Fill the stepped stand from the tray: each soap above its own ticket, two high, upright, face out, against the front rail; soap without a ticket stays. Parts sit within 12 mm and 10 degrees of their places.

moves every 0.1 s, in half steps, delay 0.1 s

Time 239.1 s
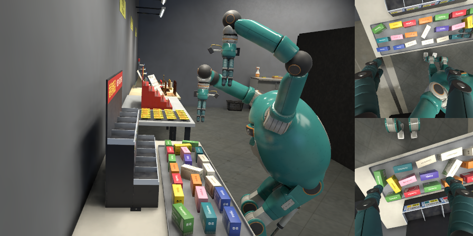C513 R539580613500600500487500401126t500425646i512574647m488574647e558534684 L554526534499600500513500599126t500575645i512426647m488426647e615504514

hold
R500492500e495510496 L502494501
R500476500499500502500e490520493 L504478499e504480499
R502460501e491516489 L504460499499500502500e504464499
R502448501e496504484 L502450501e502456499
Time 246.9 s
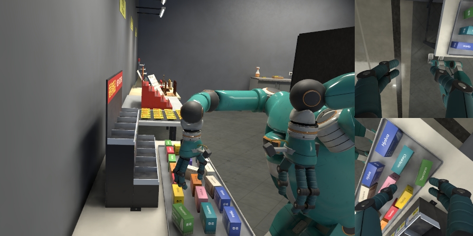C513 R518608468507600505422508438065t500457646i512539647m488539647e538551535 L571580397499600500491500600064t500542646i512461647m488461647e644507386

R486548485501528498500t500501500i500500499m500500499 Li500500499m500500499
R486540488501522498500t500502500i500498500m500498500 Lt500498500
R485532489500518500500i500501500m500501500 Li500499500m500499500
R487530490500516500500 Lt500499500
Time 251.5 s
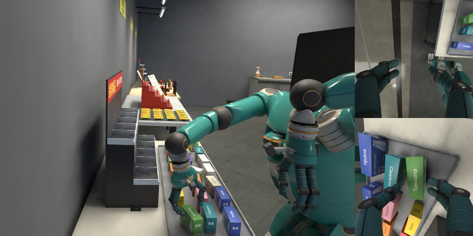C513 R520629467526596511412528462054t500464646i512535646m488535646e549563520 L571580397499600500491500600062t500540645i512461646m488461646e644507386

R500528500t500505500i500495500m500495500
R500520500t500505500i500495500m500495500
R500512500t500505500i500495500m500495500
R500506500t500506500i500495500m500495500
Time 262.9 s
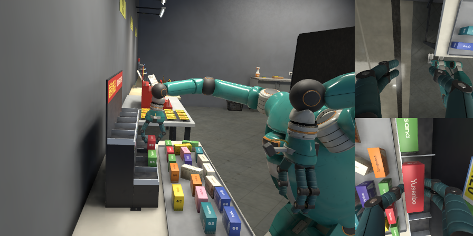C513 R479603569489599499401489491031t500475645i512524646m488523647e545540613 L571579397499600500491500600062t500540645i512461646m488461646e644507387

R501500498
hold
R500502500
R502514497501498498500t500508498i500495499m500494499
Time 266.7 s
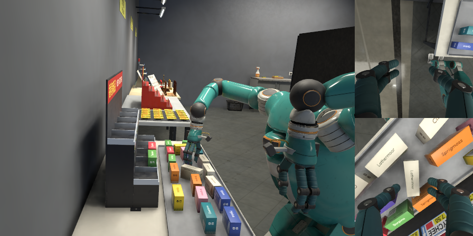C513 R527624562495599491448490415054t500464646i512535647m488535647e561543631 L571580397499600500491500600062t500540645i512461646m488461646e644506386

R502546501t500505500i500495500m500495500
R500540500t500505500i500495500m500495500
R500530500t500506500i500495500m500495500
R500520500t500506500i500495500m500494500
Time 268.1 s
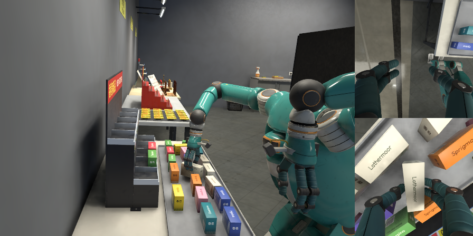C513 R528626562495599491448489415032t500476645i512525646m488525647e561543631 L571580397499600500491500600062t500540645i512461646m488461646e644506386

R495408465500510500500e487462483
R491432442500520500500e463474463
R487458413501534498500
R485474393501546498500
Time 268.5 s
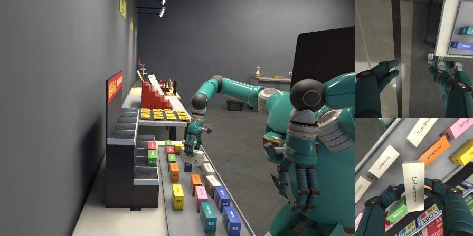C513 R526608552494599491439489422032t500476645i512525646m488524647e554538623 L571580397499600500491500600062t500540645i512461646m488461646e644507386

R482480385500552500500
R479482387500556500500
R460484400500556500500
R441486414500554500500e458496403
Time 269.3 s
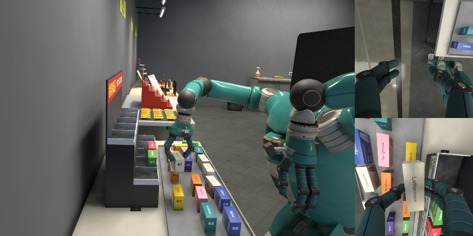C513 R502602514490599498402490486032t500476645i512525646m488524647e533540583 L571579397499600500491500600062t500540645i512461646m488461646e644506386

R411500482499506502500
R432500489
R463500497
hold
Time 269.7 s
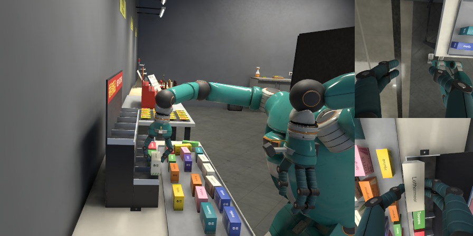C513 R485603510490599499401490491032t500476645i512525646m488524647e532542573 L571580397499600500491500600062t500540645i512461646m488461646e644506386

hold
R500500500
R500502500
R500514500t500508498i500495499m500494499
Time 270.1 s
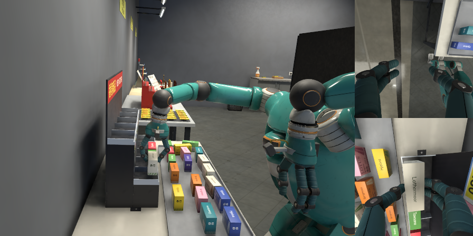C513 R484603510489599499401489491032t500476645i512525646m488524647e532542573 L571580397499600500491500600062t500540645i512461646m488461646e644506386

R502528501501500498500t500507498m500495499
R503534499t500506498i500496499
R503530499
R503522499
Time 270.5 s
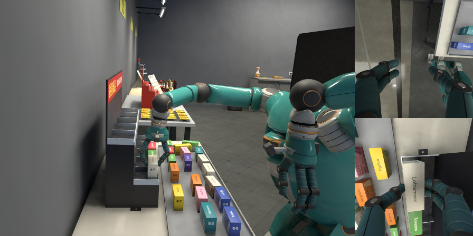C513 R484609510490600499401490491032t500476645i512525646m488525647e532546573 L571580397499600500491500600062t500540645i512461646m488461646e644506386

R503514499t500506499m500496499
hold
Rt500505499i500497500
hold
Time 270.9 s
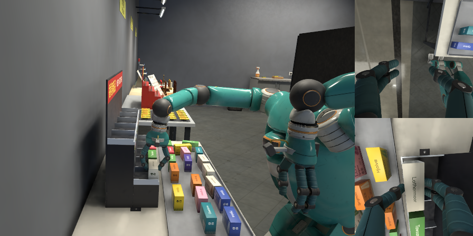C513 R485611510490600499401490490032t500475646i512525647m488525647e532547573 L571580397499600500491500600062t500540645i512461646m488461646e644506386

hold
Rt500503499i500498499m500498499
Rt500501500i500500499m500499500
R500498500t500498500i500502500m500502500
R500494500t500497500i500503500m500503500
R500480500t500496500i500504500m500504500
R500462500t500492500i500508500m500507500
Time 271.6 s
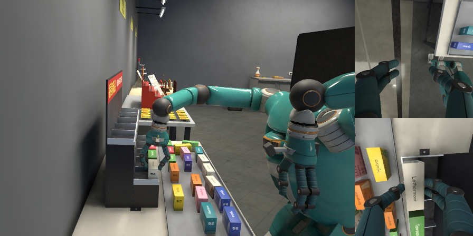C513 R485609510490600499401490491038t500472646i512528647m488527647e532546573 L571580397499600500491500600062t500540645i512461646m488461646e644506386

R503442499t500487500i500512500m500512500e502464501
R508434493i500509500e503458499
R527450481i500506500
R547476465
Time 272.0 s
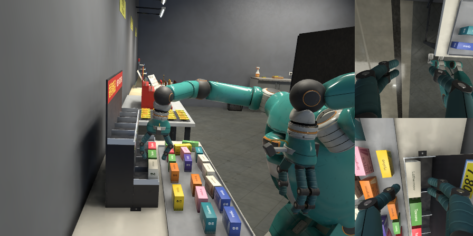C513 R487597508490599499401490490060t500461646i512538647m488538647e532539573 L571580397499600500491500600062t500540645i512461646m488461646e644507387

R562504450500500496500m500501500
R572524442
R576536439500500496500
R575540441501500494500
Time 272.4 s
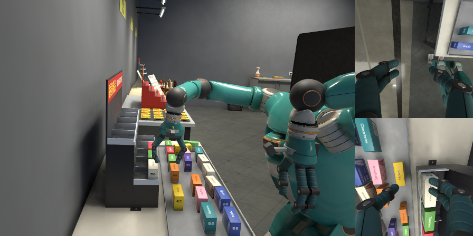C513 R502601496492600499401492490062t500460646i512538647m488539647e532540567 L571580397499600500491500600062t500540645i512461646m488461646e644507387

R574542443499502493500e501518457
R572544442499502493500e503518454
R572542442499500493500
R574542443
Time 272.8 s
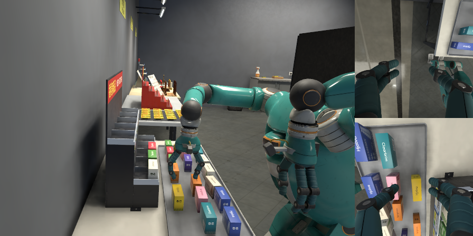C513 R518610483498600499400498491062t500460646i512539647m488539647e532545557 L571580397499600500491500600062t500540645i512461646m488461646e644507386

R572540442500500496500
R570538445500500496500
R558532455
R542526466
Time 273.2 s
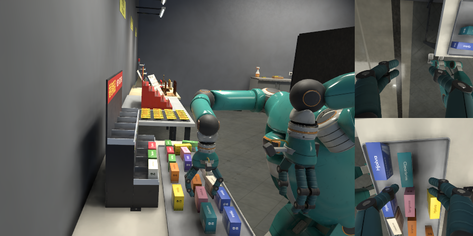C513 R533618472500600500400500491062t500460646i512539647m488539647e535550546 L571580397499600500491500600062t500540645i512461646m488461646e644507387

R521514482
R506504494
hold
R500500500
R500502500t500504500i500496500m500496500
R500516500t500505500i500495500m500495500
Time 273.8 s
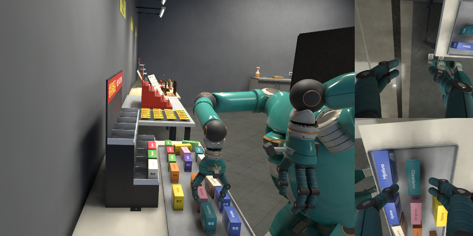C513 R536620469500600500400500491062t500460646i512538647m488539647e535552543 L571580397499600500491500600062t500540645i512461646m488461646e644507387

R501530498501500498500e503512495
R501542498t500505500i500495500m500495500e504518493
R501546498t500505500i500495500m500495500
R503542499t500506500i500495500m500495500
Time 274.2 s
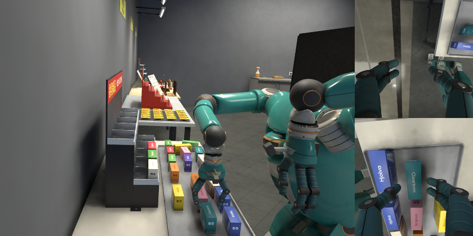C513 R536628469501600500400501491051t500465646i512533647m488534647e536556542 L571580397499600500491500600062t500540645i512461646m488461646e644507386

R502530501t500506500i500495500m500494500
R499520502t500506500i500495500m500494500
R498512499t500506500i500495500m500494500
Rt500506500i500495500m500494500
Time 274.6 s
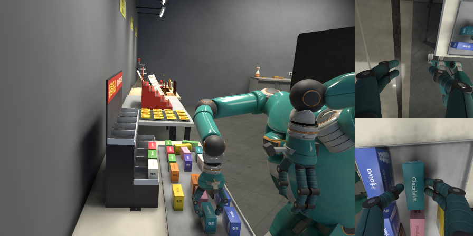C513 R536634469500600500400500491038t500472646i512528647m488527647e537559541 L571580397499600500491500600062t500540645i512461646m488461646e644507386

Rt500506500i500495500m500494500
Rt500501500i500495500m500499500
Rt500504498i500498499m500497499
R500496500t500508497i500496498m500494498
R500476500t500511496i500494498m500492497
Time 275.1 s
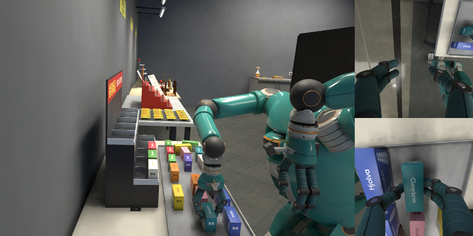C513 R536634469500600500400500491033t500475646i512525647m488525647e537559541 L571580397499600500491500600062t500540645i512461646m488461646e644507386

R499448502
R499422506
R502408513i500493498e491442520
R499406530e489438533
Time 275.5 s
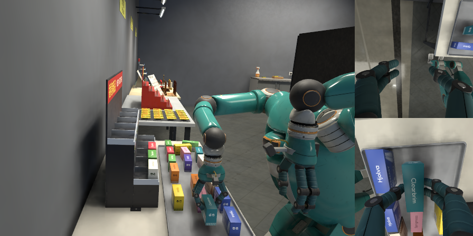C513 R536621470500600500400500491031t500476645i512525646m488524647e535550544 L571580397499600500491500600062t500540645i512461646m488461646e644507386

R499414550
R498442572500500500500
R497470590
R498498598502500501500
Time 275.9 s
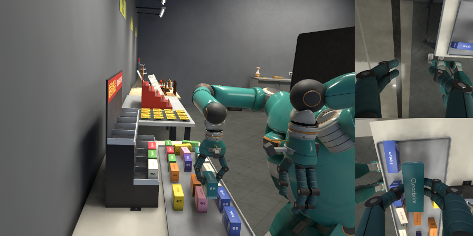C513 R536606482500600499400500491031t500476645i512524646m488524646e532542560 L571580397499600500491500600062t500540645i512461646m488461646e644507387

R498516602e496500597
R496526601502500501500e502504602
R493526602e509506597
R490522603500500500500e517504604
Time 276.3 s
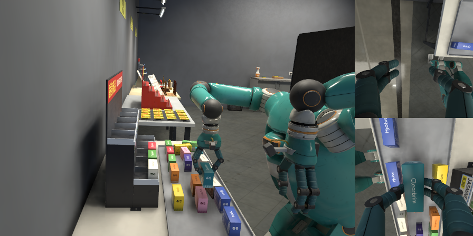C513 R535609504499600500400499491031t500476645i512524646m488524646e533543581 L571580397499600500491500600062t500540645i512461646m488461646e644507387

R488516603500500500500
R483508603501500503500
R481504602
R478500600
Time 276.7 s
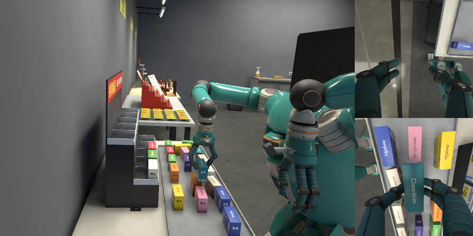C513 R532612527497600499400497491031t500476645i512524646m488524646e540543604 L571580397499600500491500600062t500540645i512461646m488461646e644507387

R475496601
R475492601502500501500e556480580
R475490601501500503500e562476574
R472488599e562478565
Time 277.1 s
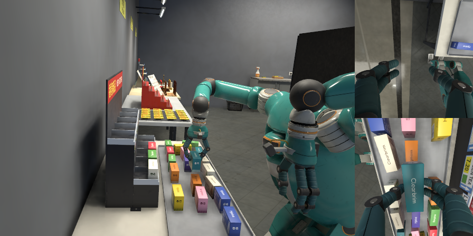C513 R527611549497600500400497491031t500476645i512524646m488524646e552539622 L571580397499600500491500600062t500540645i512461646m488461646e644507387

R469486600e563478559
R466484598
R460482595501500503500
R453484591
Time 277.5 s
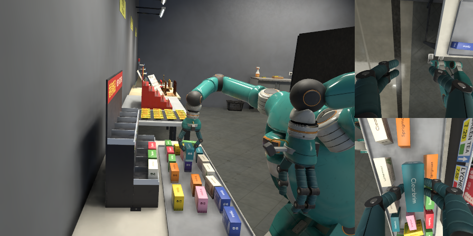C513 R520608571496600499400496491031t500476645i512524646m488524646e565535633 L571580397499600500491500600062t500540645i512461646m488461646e644506386

R445484589
R434484580
R426486571
R416488556501500503500
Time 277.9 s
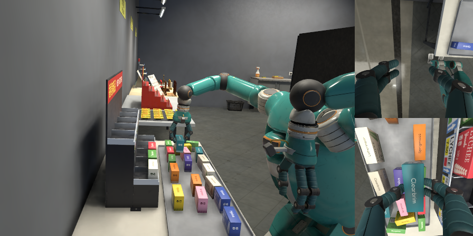C513 R508605590496600499400496491031t500476645i512524646m488524646e568535635 L571580397499600500491500600062t500540645i512461646m488461646e644506386

R408490545
R401494529e445514460
R401494513e435514448
R417496501e443512447
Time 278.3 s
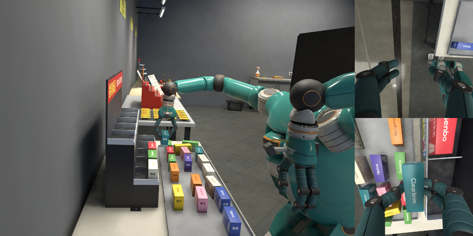C513 R488603599495600499401495491031t500476645i512524646m488524646e557538627 L571580397499600500491500600062t500540645i512461646m488461646e644507387

R437496497
R465498496
R489504499
hold
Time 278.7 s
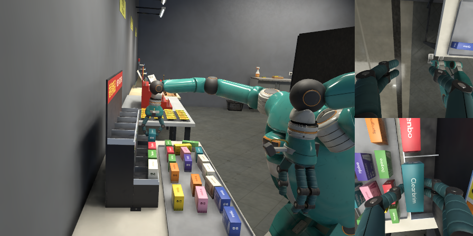C513 R477603598495600499401495491031t500476645i512524646m488524646e551540620 L571580397499600500491500600062t500540645i512461646m488461646e644507386

hold
R501512498499498502500t500508498
R502526497497496501500i500494499m500494499
R504532497t500507499i500495499
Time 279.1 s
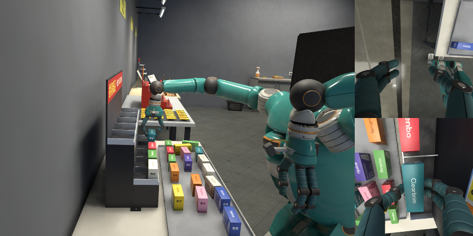C513 R477605598494600499401494490031t500476645i512524646m488524646e551541621 L571580397499600500491500600062t500540645i512461646m488461646e644507386

R504528497t500506499m500495499
R503522499
R503512499i500496499
R502506501t500506498m500495499
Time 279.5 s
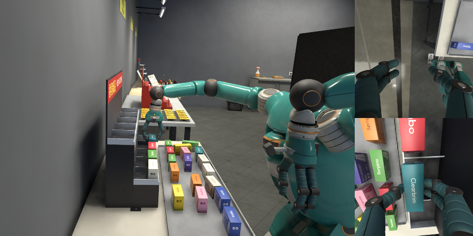C513 R477610598494600498401494489032t500475646i512525646m488524647e551543621 L571580397499600500491500600062t500540645i512461646m488461646e644507386

hold
Rt500505498
hold
Rt500504499i500497499m500497499
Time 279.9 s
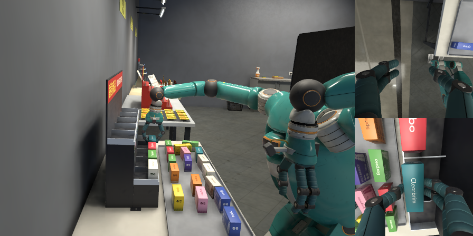C513 R477611598494600498401494489032t500475646i512525646m488524647e551543621 L571580397499600500491500600062t500540645i512461646m488461646e644507386

Rt500502500i500499500m500499500
R500498500t500499500i500501500m500501500
R500496500t500498500i500502500m500502500
R500494500t500497500i500504500m500504500
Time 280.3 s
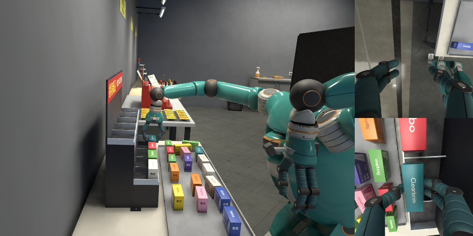C513 R477611598494600498401494489034t500474646i512525647m488525647e551543621 L571580397499600500491500600062t500540645i512461646m488461646e644507386

R500480500t500496500i500505500m500505500
R501462498t500488500i500512500m500511500
R504442497t500488500m500511500
R509432496
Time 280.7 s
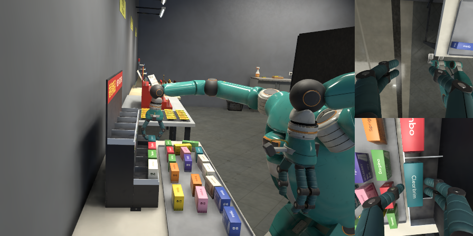C513 R478605598494600498401494489049t500467646i512533647m488532647e552540622 L571580397499600500491500600062t500540645i512461646m488461646e644507386

R530448487501500498500
R553476475500500496500e527474522
R572506467501500494500
R583526462501498494500
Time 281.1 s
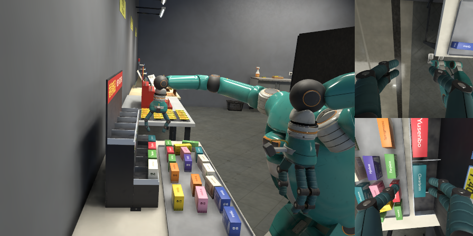C513 R486595594496600499401495490061t500460646i512538647m488539647e557535626 L571579397499600500491500600062t500540645i512461646m488461646e644506386

R589540461500498491500
R586538461500500491500
R584540460500500491500
R586540461500498491500
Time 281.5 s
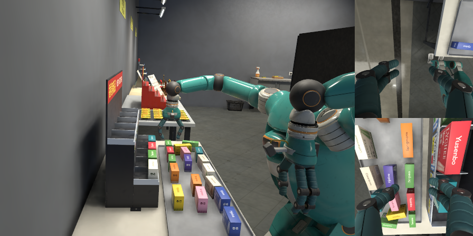C513 R505604585501600500401501489061t500460646i512538647m488539647e563536631 L571580397499600500491500600062t500540645i512461646m488461646e644506386

R586536461500498491500
R587536460500500491500
R587534460500500491500e503500504
R589532461502500492500
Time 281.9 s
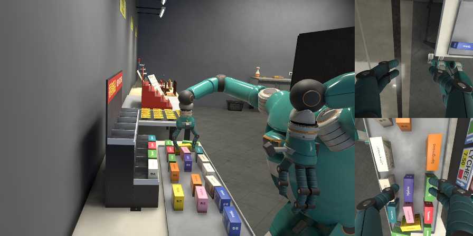C513 R524612576507600501401507488061t500460646i512538647m488539647e565537633 L571580397499600500491500600062t500540645i512461646m488461646e644506386

R587528460
R584526460499500497500
R572524467
R553518475
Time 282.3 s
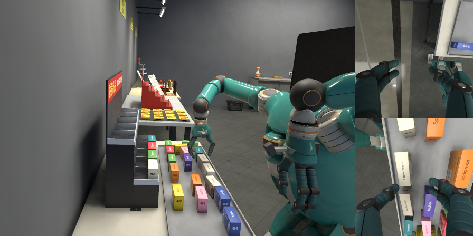C513 R543618568510600502401510488061t500460646i512538647m488539647e564539633 L571580397499600500491500600062t500540645i512461646m488461646e644507387

R528510486
hold
hold
hold
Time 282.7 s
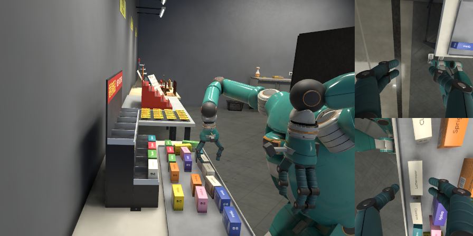C513 R548620565510599501401510488061t500460646i512538647m488539647e563540632 L571580397499600500491500600062t500540645i512461646m488461646e644507387

hold
R498516499t500504500i500496500m500496500
R498534499500498500500t500505500i500495500m500495500
R498546499
R498548499t500505500i500495500m500495500
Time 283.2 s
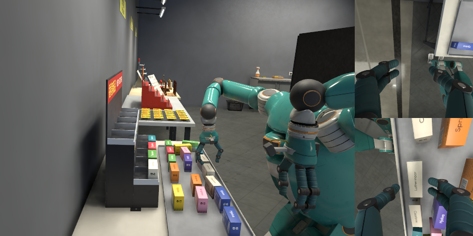C513 R547625565510599502401510487055t500464646i512535647m488536647e562544631 L571580397499600500491500600062t500540645i512461646m488461646e644507387

R500540500t500505500i500495500m500495500
R500530500t500506500i500495500m500494500
R500520500t500506500i500495500m500494500
R500512500t500506500i500495500m500494500e497500498
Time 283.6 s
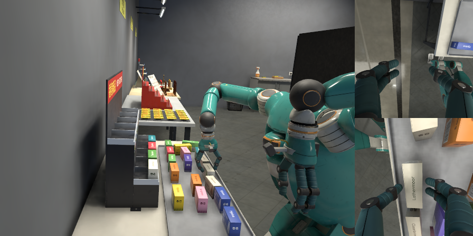C513 R547633565510599502401510487044t500469646i512530647m488530647e560548631 L571580397499600500491500600062t500540645i512461646m488461646e644507387

Rt500506500i500495500m500494500
Rt500506500i500495500m500494500
Rt500503500i500495500m500494500
Rt500502499i500499500m500498499
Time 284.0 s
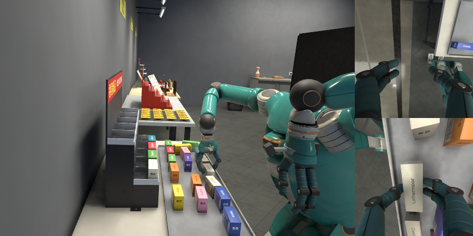C513 R547634565510599502401510487033t500474646i512525647m488525648e560547630 L571580397499600500491500600062t500540645i512461646m488461646e644507387

Rt500505498i500497499m500496498
Rt500510497i500495498m500494498
R500496500t500511497i500493498m500492498
R500474500
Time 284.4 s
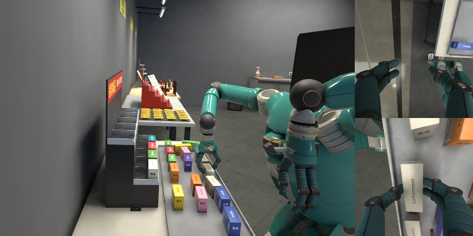C513 R547634565510599502401510487032t500476646i512525647m488525647e560547630 L571580397499600500491500600062t500540645i512461646m488461646e644507387

R498446499500494500500
R490420490500468500500
R481406478500440500500
R468410463500424500500
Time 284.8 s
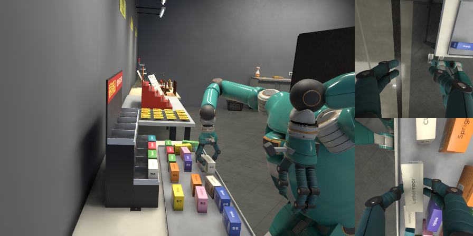C513 R545618563509600504407510464032t500476646i512525647m488525647e560540629 L571580397499600500491500600062t500540645i512461646m488461646e644507387

R459424451500416500500e457474455
R451438445500412500500e450478442
R446450442500412500500
R444460441500410500500
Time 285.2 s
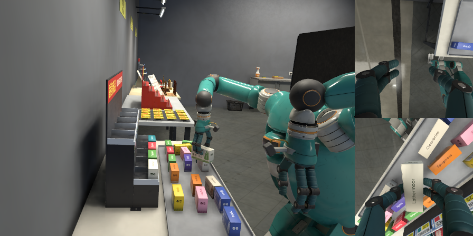C513 R535604551506600508447510416032t500476646i512525647m488525647e550536618 L571579397499600500491500600062t500540645i512461646m488461646e644506386

R443466443500410500500
R439466445499410502500
R438470447499410502500e470492444
R438474447499410502500e473492446
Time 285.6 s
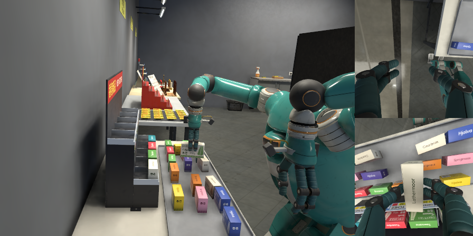C513 R521596539499600510512510401032t500476646i512525647m488525647e542535605 L571580397499600500491500600062t500540645i512461646m488461646e644506386

R438476447499410502500e477496448
R436476446499410502500
R432476446499408502500
R430480445499410502500
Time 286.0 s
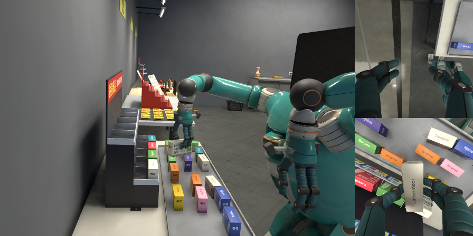C513 R507591527494600507571509430032t500476646i512525647m488525647e536535593 L571580397499600500491500600062t500540645i512461646m488461646e644506386

R427480443499412502500
R425486442501414503500e485498432
R425492442499418502500
R438506451499434502500
